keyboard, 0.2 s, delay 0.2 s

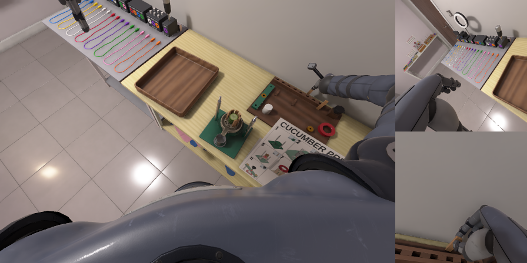R 596 664 542, 5 96 28, 81 -20 54, 0, tips 15 37 124, 17 55 125, 6 44 72, -9 40 64, -21 39 57. L -272 229 404, 0 100 1, 46 0 -89, 96, tips 15 12 123, 21 -106 124, 4 -106 125, -13 -107 122, -28 -104 102. Base. Head -12 66. Camera 754, 0 91 41, 100 0 0

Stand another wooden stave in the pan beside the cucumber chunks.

R> r8 thumb 1 2 0 index 1 -2 0 middle 0 0 -2 ring 0 0 -1 little 0 -1 -1
